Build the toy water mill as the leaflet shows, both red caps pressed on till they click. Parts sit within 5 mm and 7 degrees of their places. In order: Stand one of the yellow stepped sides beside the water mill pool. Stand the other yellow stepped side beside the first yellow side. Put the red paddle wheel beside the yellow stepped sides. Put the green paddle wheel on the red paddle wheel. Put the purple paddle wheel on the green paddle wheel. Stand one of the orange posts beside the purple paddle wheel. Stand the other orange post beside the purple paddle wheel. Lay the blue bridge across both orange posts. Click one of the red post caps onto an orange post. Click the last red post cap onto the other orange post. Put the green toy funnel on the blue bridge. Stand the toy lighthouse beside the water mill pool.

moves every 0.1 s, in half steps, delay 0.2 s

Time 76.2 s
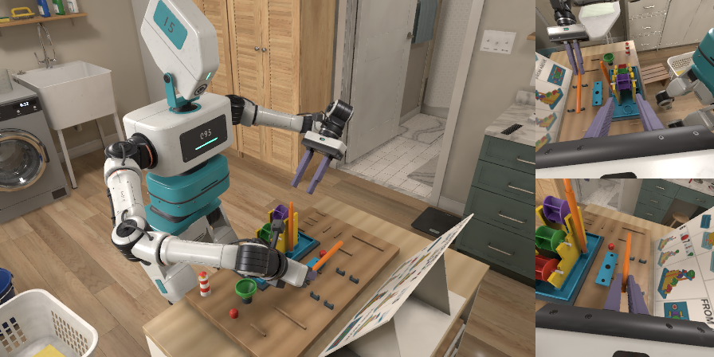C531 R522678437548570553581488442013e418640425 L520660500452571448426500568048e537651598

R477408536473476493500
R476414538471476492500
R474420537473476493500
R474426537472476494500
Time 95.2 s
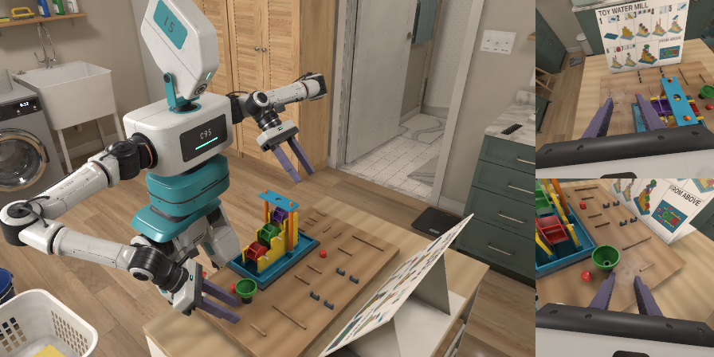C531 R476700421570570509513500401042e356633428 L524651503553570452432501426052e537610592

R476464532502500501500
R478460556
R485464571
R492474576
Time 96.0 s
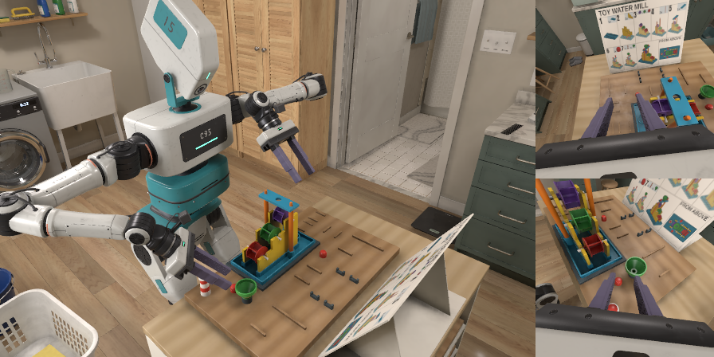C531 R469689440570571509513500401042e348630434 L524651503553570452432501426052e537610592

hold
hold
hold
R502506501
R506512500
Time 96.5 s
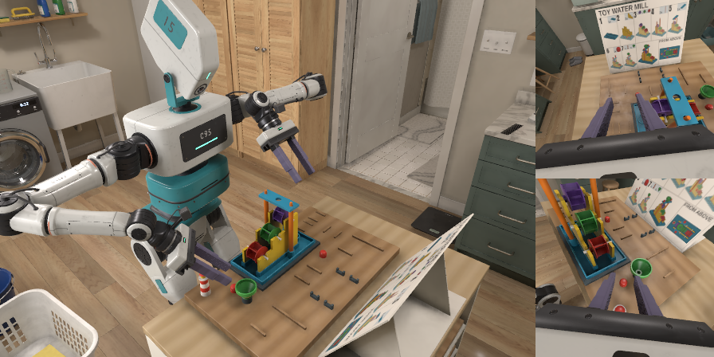C531 R469689441570571510513500401042e348630434 L524651503553570452432501426052e537610592

R510524501
R512534502
R514538503
R514536503
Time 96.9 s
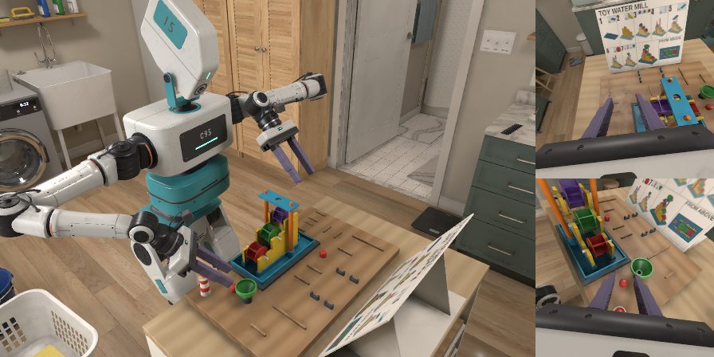C531 R471693441570571510513500401042e350631432 L524651503553570452432501426052e537610592

R512528502
R508518501
R504510501
R501504498
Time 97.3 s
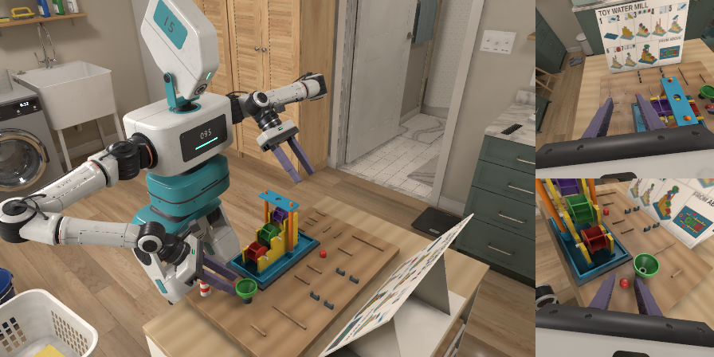C531 R474700442570571510513500401042e354633430 L524651503553570452432501426052e537610592

hold
hold
R500500500498500499469
hold
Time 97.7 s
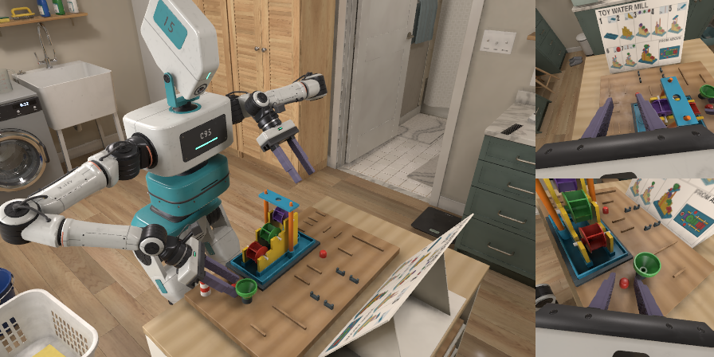C531 R474701442570571510513500401042e354633429 L524651503553570452432501426052e537610592

hold
hold
hold
hold
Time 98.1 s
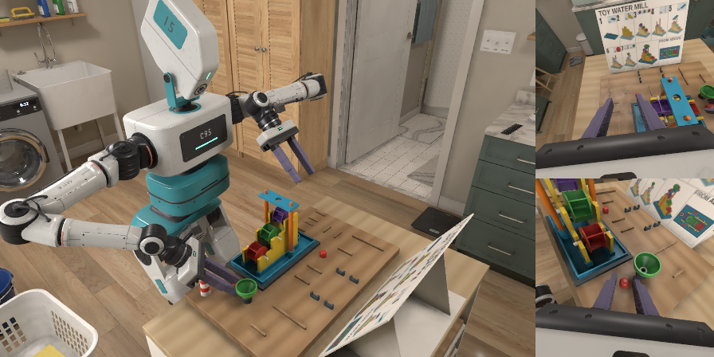C531 R474701442570570509513500401022e354633430 L524651503553570452432501426052e537610592

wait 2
R500494500 L501506496500504500500
R502488501 L506512489500510500490
R505472504 L512526479500518500500
R511452510 L516540467500526500500
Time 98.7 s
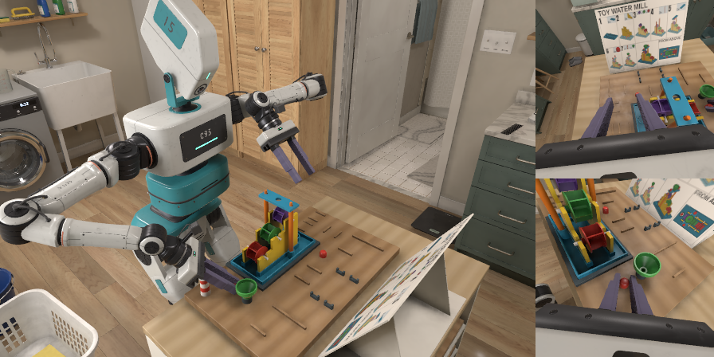C531 R474700442570570509513500401021e354633430 L524652502552570451431501428052e537611593

R520430520 L520548461499532502500
R529414527 L521552459499536502500
R533408533 L519556458500538500500
R536406536 L517556459498540499500
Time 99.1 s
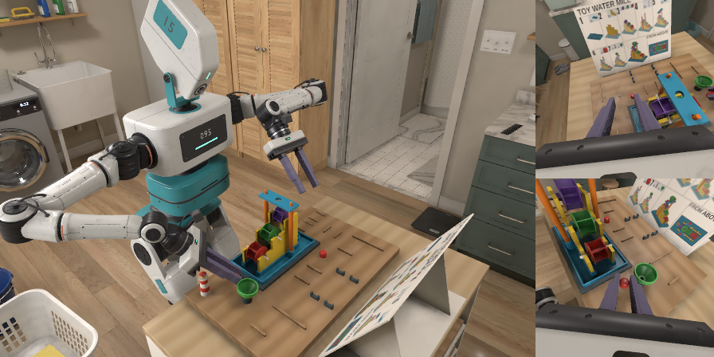C531 R477688445570570509513500401021e357632428 L528661494540571442417501444042e539621599

R540406537 L516556461497540501500
R544408539 L517556466499540502500
R547412542e580472478 L516554467499538502500e502522507
R550418545e587464482 L514554471499538502500e500518500
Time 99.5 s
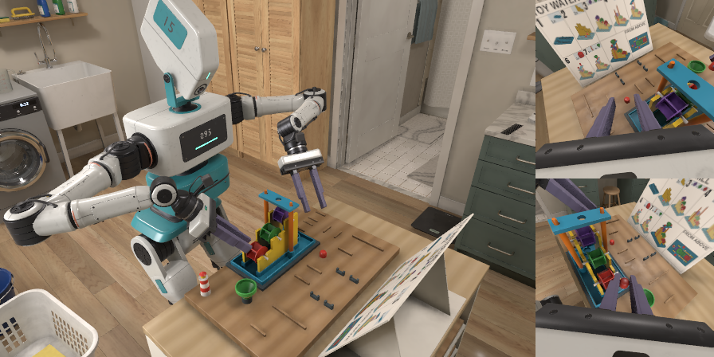C531 R485667453570571509513499401021e370630423 L532673486521571433405501470042e539629603

R557426548e596464487 L513552475500536500500e501520492
R563436554e602464494 L512546477498532499500e501522490
R568454554 L510534484498524499500
R566472547 L505520491498516499500
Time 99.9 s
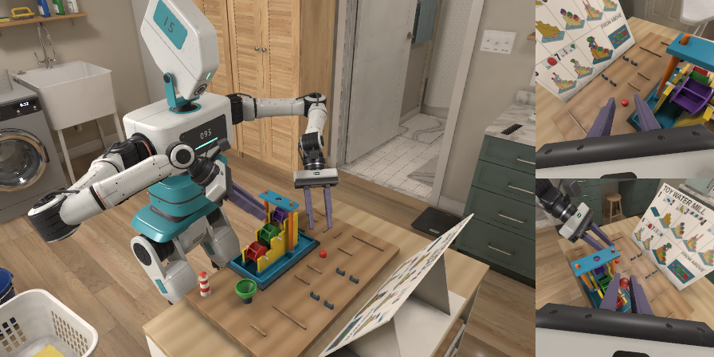C531 R497649463570571509513500401021e391622420 L535685480502571430400500498042e539634602

R552492533 L502510494500508500500
R536504519 L501502498500502500500
R518508509
R505506504
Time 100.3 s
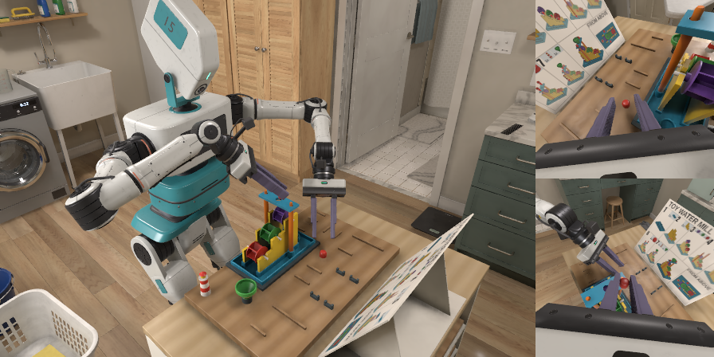C531 R510645472570571509513500401021e407618422 L536689478494571430400500508042e539636600

R500504500
hold
hold
hold
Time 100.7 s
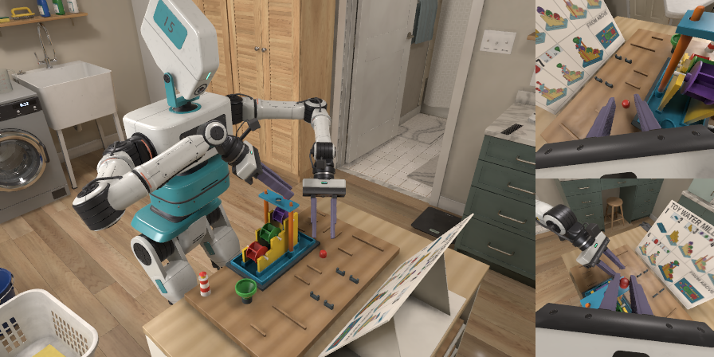C531 R511646473570570509513500401021e407619422 L536689478494571430400500508042e539636600

R500502500
R502504501
R506508500
R510512501
R510514501
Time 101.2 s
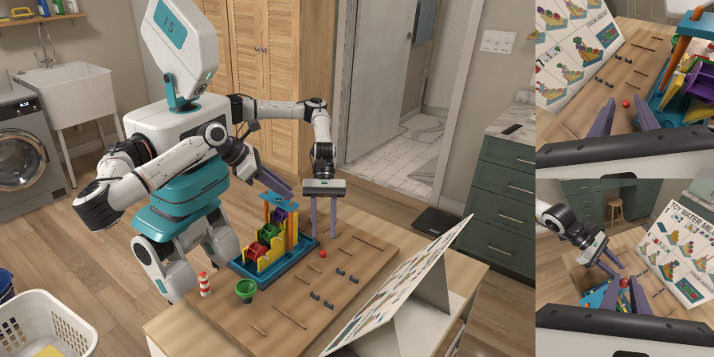C531 R512647473570570509513500401021e408619422 L536689478494571430400500508042e539636601

R508514501
R504514499
R503514499
R500516500
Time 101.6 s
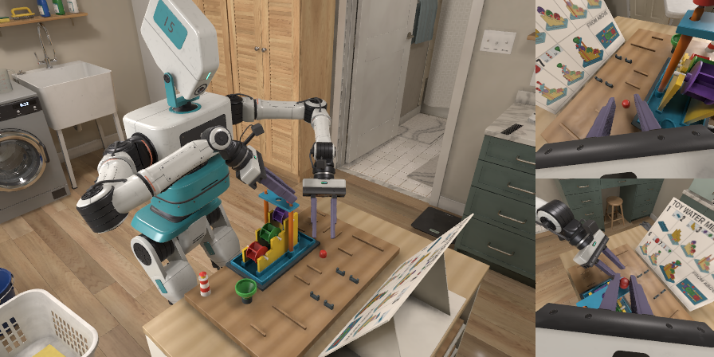C531 R514650473570570509513500401021e409621422 L536689478494571430400500508042e539636601

R500518500
R500518500
R498522499
R498528499
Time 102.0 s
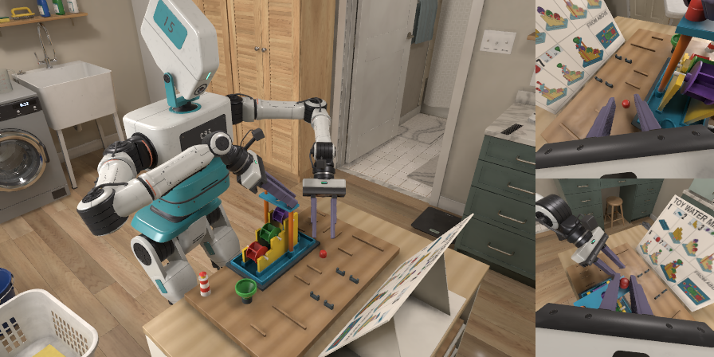C531 R514652473571569509513499401021e408622422 L536689478494571430400500508042e539636601

R498530499
hold
hold
R498518499
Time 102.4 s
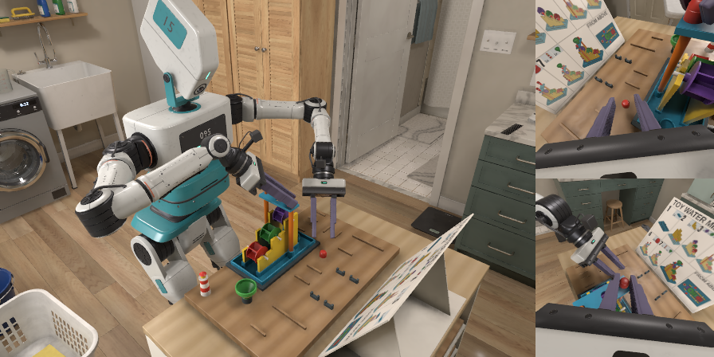C531 R514653473573568509513499401022e408623422 L536689478494571429400500508042e539636601

R498510499
R501500498e504488501
R501494498e505482504
R500492500e502492501
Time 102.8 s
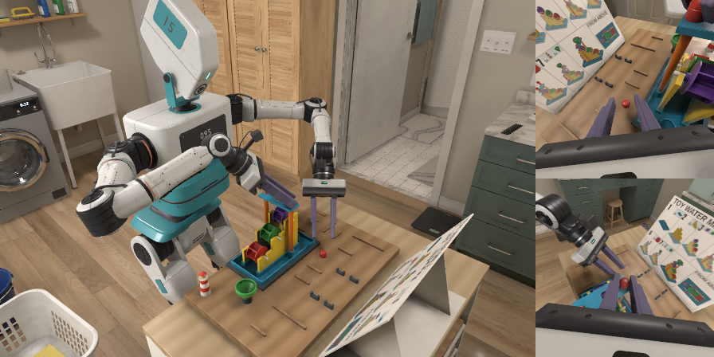C531 R514653473571570509513500401021e408622422 L536689478494571430400500508042e539636601

R498492499
hold
hold
R500500500
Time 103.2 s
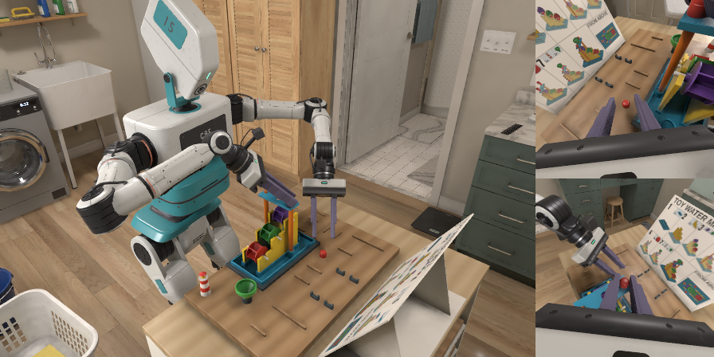C531 R514652473571570509513500401021e409621422 L536689478494571430400500508042e539636601

hold
L500502500
R500502500 L501506498
R500504500 L499512496
R500506500 L499524491
R500506500 L498534487
L500538483
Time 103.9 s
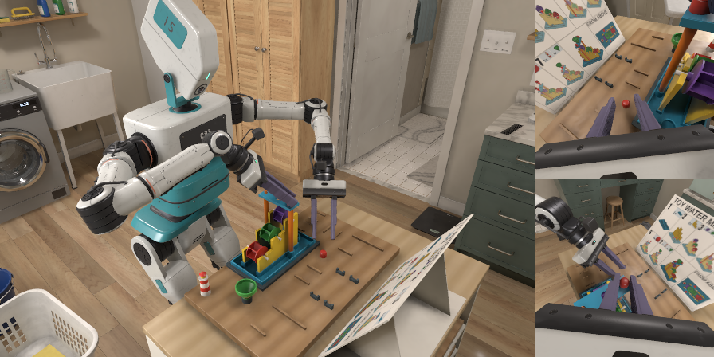C531 R514652473571570509513500401021e409621422 L536691477494571430400500508042e539637599

R498502499502500501513 L501536485
L500528489
L499520491
R497496501 L499510496
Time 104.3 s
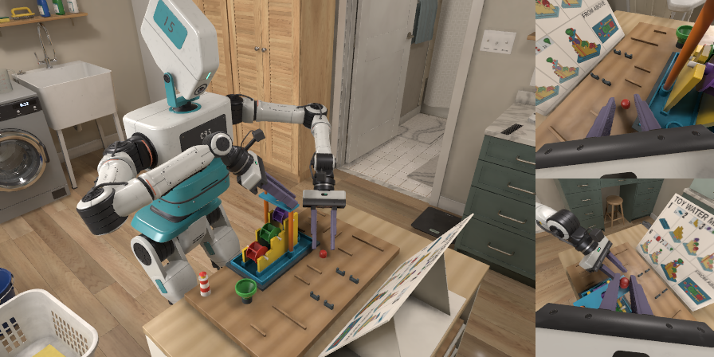C531 R514653473570570510513500401021e408622422 L536699474494571430400500508042e539641596

R494490498 L501502498500500500469
R484480490 L500500500
R475476481
R467480473
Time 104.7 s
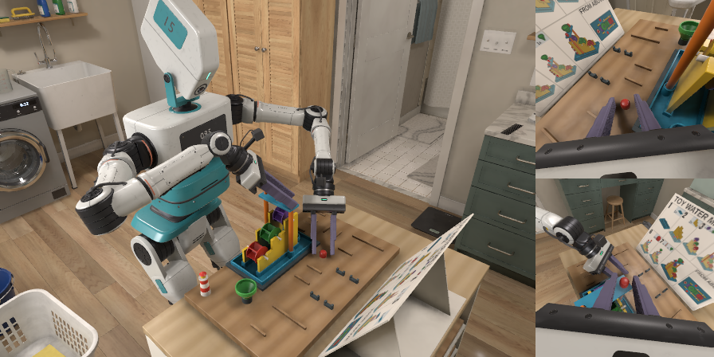C531 R513651473570570510513501401034e407621422 L536701473494571430400500508042e539641595

R465486468
R475494474
R488500485
R496500494
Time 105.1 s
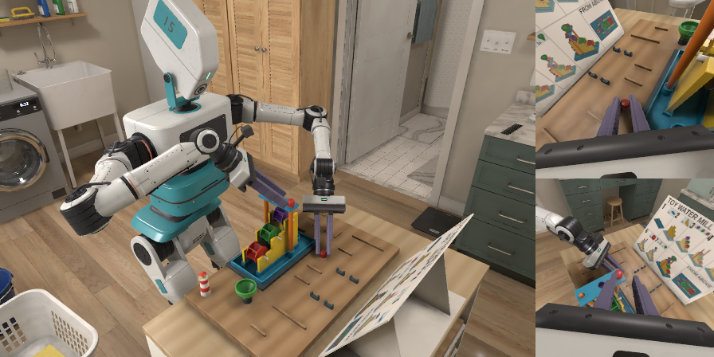C531 R506647466571570510513500401034e398622420 L536701473494571430400500508021e539642595

hold
R500500500
hold
hold
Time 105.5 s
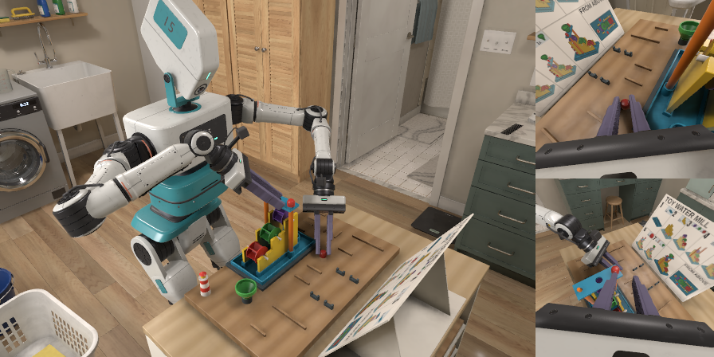C531 R505647465570570510513500401034e397622420 L536701473494571430400500508021e539641595

R496506494 L500496500
R488516485498500499540 L499490502
R475532470498500499540 L498474512
R463546455500500500540 L494456523500502500500
R454558443500500500540 L488440540500504500500
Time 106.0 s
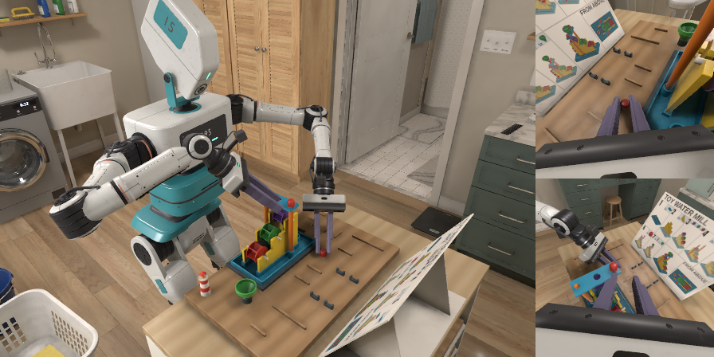C531 R502651462570570509513499401034e392624420 L536698474494571429400500508021e539640596

R448566437500500500539 L479428552502506501500e499464551
R447570434 L468420554502508501500e496460552
R447568434 L458416551502508501500e495462549
R447568434 L449418543502506501500e494464536
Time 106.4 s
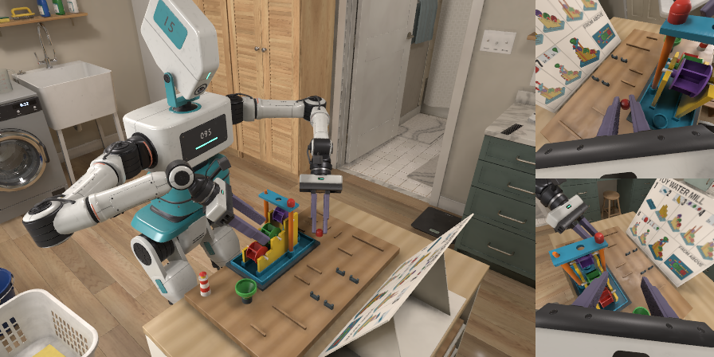C531 R491665448571570509513500401074e372630422 L531682484492571430401500512021e539633607

R450564438 L439416534499508502500e493462525
R459554447 L432418523499508502500
R469540461499500502500 L428420512502506501500
R483522477 L421426502502506501500
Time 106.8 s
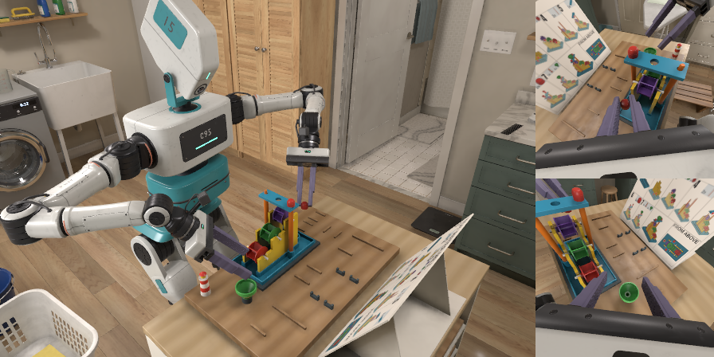C531 R481679435571570509513500401078e358632428 L519664492489571430401500516021e537625613

R493510491 L419430495500506500500
L422440491500506500500
L432454489499506502500
L451474489499504502500
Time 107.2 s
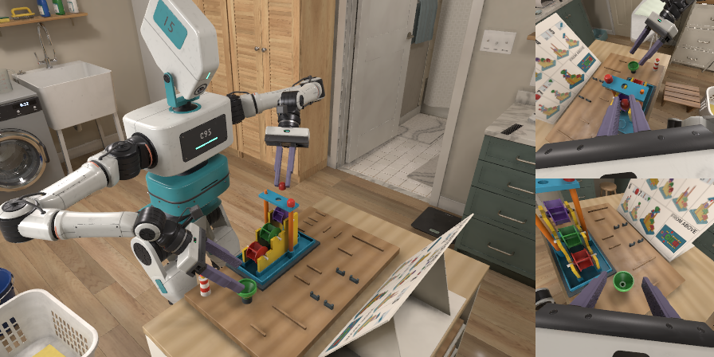C531 R478682432570571509513500401078e356632429 L502649492486571431402501520021e537616607

L473492493
L489500496
L496502499
hold
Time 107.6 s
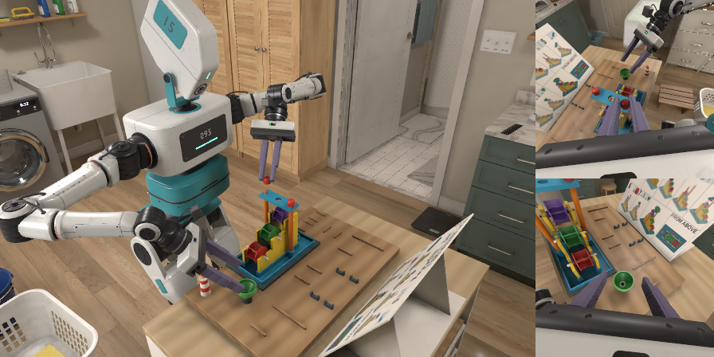C531 R478682432570571509513499401078e356632429 L494646490485571431402500522021e537613603

L500502500
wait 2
L500502500
L499504497
L498508493
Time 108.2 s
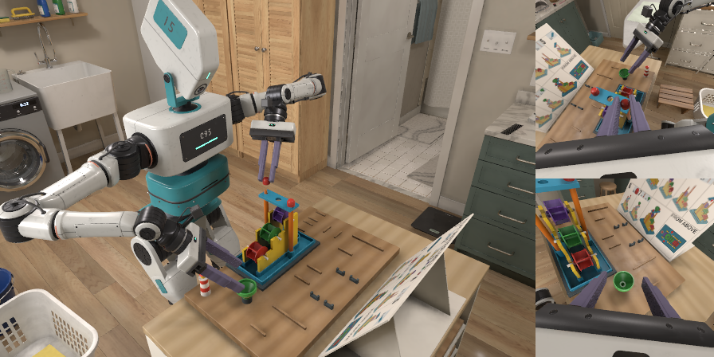C531 R478682432570571509513499401078e356632429 L494646490485571431402500522021e537613603

L497512490
L498514489
L499514491e499498491
L500514494
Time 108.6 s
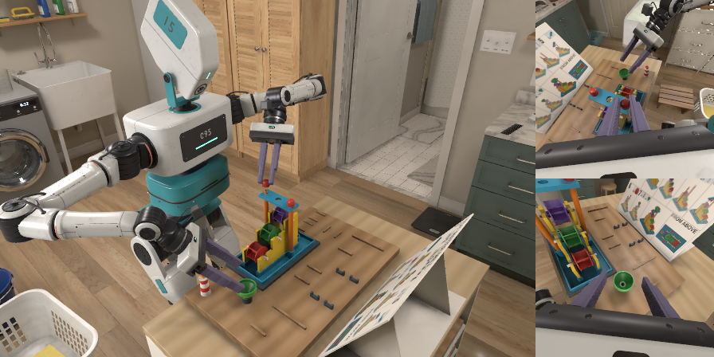C531 R478682432570571509513499401078e356632429 L494648488485571431402500522021e538614601

L499512497
L498514499
L500518500
L500520500
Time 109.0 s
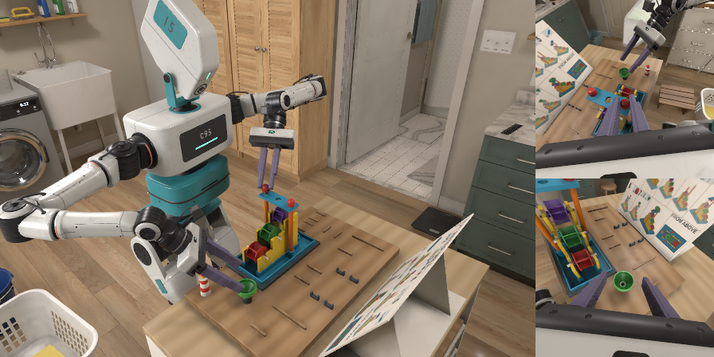C531 R478682432570571509513499401078e356632429 L494651487485571431402500522021e538614600

L499522502
L501528503
L502530501
L501528503
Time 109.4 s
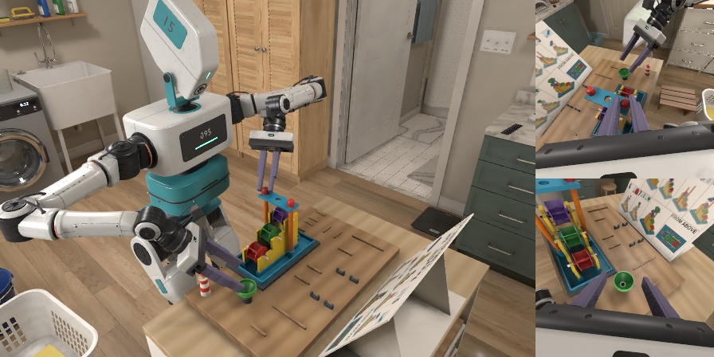C531 R478682433570571509513499401078e356632429 L493653487485569429402501522021e538616601

hold
L501518504
L501510503
L500500500
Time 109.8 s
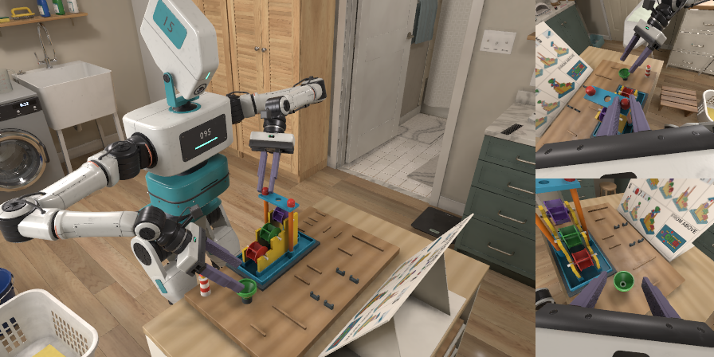C531 R478682433570571509513499401078e356632429 L494653487485569429402501522021e538616601

L499494502504500499500
L500490500
L500492500
L500496500
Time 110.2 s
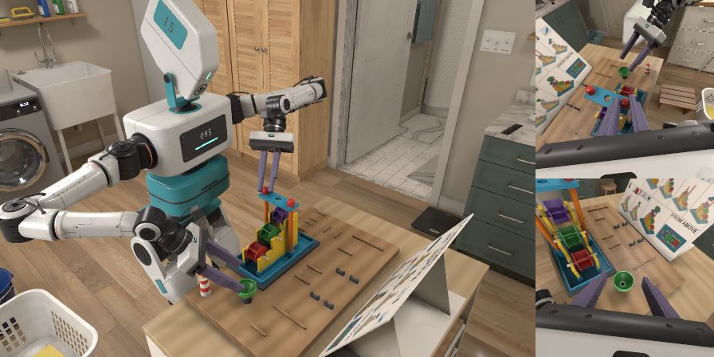C531 R478682432570571509513500401078e356632429 L494652487485571431402500522021e538615600

hold
hold
R500500500
hold
R502504501 L500502500
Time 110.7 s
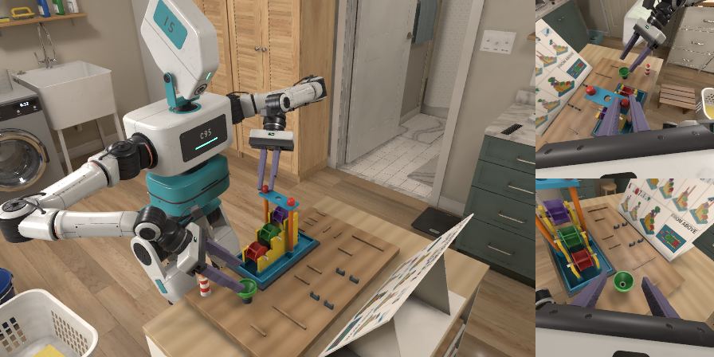C531 R478682432570571509513499401078e356632429 L494652487485571431402500522021e538615600

R506512502 L500504500
R510524501 L500506500
R513534500 L500506500
R515536501 L499504502
R514534503500502500500 L499502502500500500513
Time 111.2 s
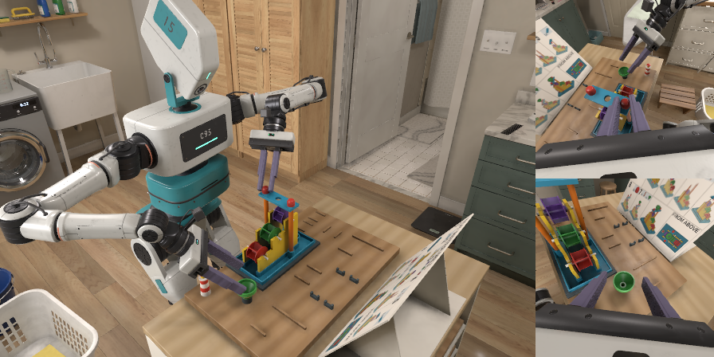C531 R480685433570571509513500401078e358633428 L494653487485571431402500522021e538615600

R512528502 L500502500
R508520501
R504510499 L501496503
R500504500500500500467 L502488507
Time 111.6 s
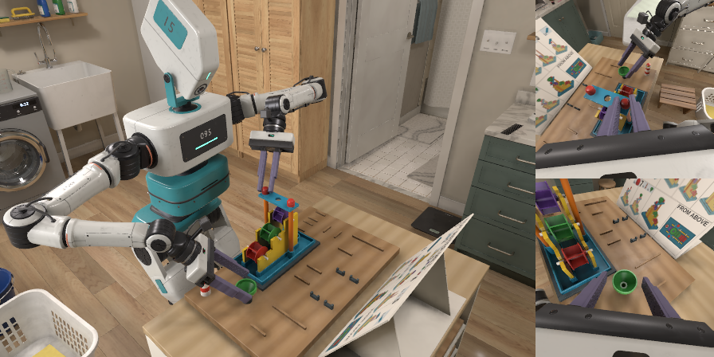C531 R483692433570571509513500401078e361635426 L494653487485571431402500522028e538615600

L503480520
L506476536
L513480560
L517488576e484506586
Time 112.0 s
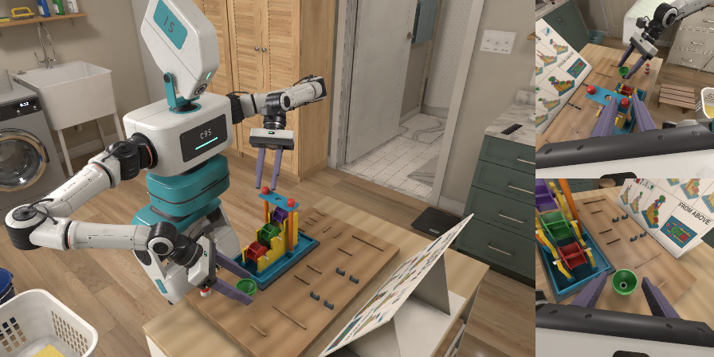C531 R483693433570571509513500401078e361635426 L494650490485571431402500522034e538615605

L516494574
L512498562
L508502537
L504502514
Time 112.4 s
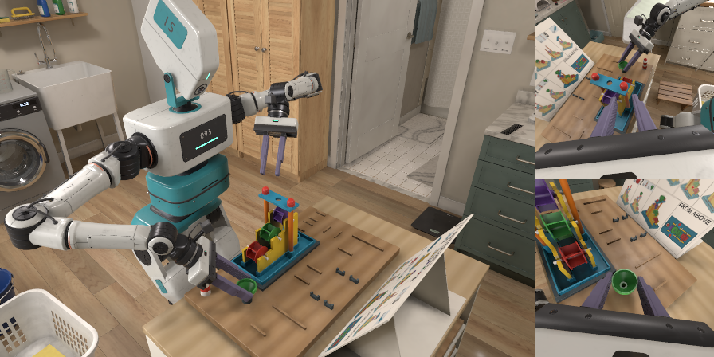C531 R483693433570571509513500401055e361635426 L498647506485571431402500521034e534617622

L501502504
hold
L500500500
hold
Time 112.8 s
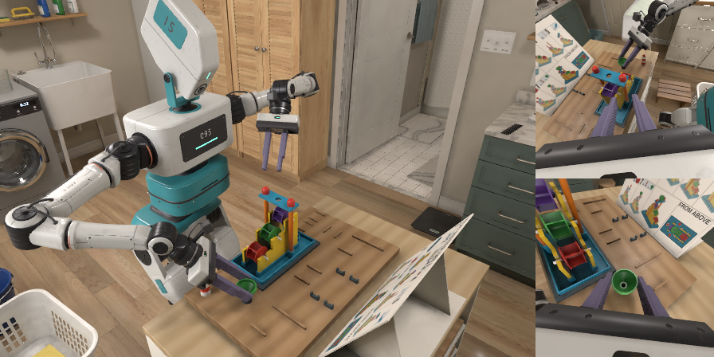C531 R483693433570571509512500401055e361635426 L498648509485571431402500522034e533618625

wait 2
R500496500
R500490500
R501478503
R504464508500498500500
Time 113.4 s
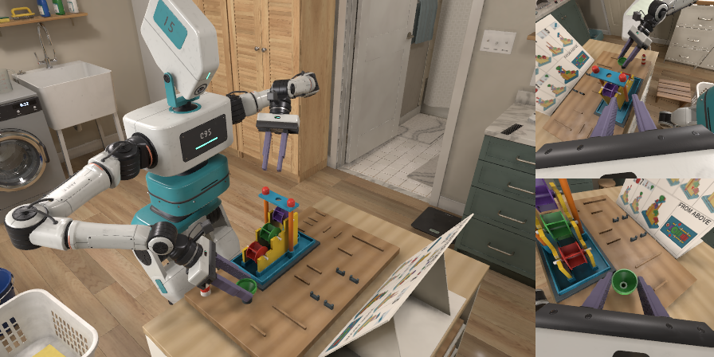C531 R483693433570571509513500401055e361634426 L498648509485571431402500522034e533618624

R511450523
R518438538500496500500
R524428551500494500500e528486487
R528420559500494500500e540482482
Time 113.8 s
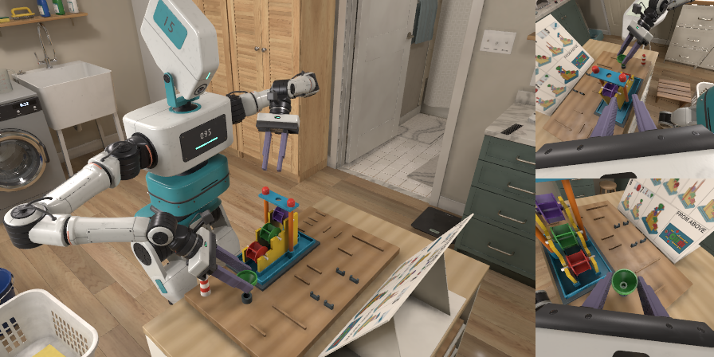C531 R485683437570571509514500401055e363633425 L498648509485571431402500522034e533618624

R528416563500492500500
R530416564501492498500
R530416564503494499500
R530416564502494501500
